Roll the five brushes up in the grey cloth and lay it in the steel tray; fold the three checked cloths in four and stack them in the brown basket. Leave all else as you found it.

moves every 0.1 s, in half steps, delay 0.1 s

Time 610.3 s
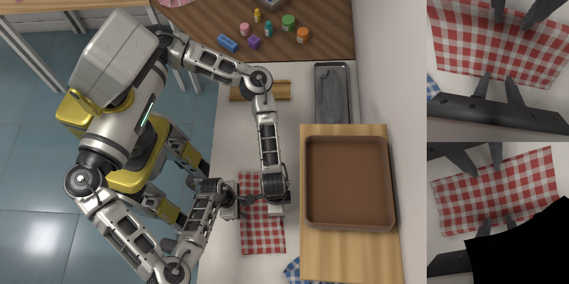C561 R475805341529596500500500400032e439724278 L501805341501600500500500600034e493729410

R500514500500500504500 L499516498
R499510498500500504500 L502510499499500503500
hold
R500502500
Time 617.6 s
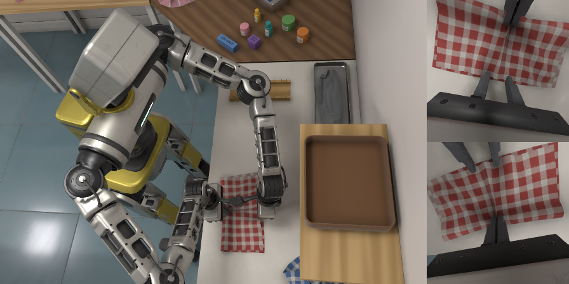C561 R460807341524597500500500400002e434728275 L488807341478598500500500600034e491733410

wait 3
L500502500
L500504500
L498506501
L498508501
hold
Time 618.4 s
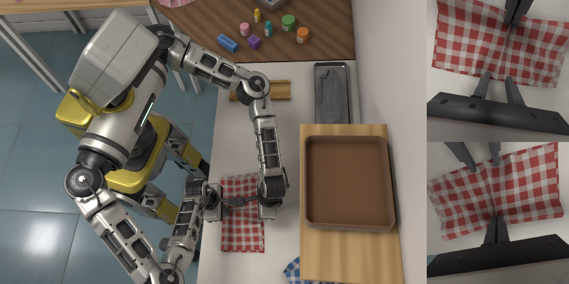C561 R460807341524597500500500400002e434728275 L488808341478597500500500600034e490734410

hold
L498508501500500500492
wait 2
L498506501
L498506501501500502493
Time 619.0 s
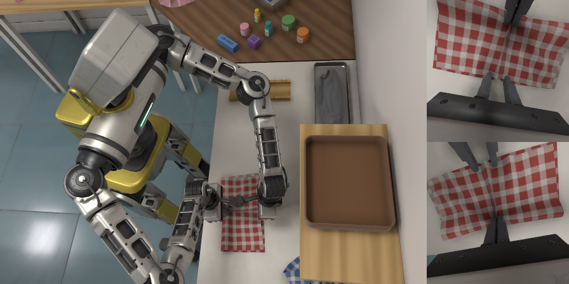C561 R460807341524597500500500400002e434728275 L488808341478597500500500600026e491734410

hold
hold
L498508501
L498508501500500500493
hold
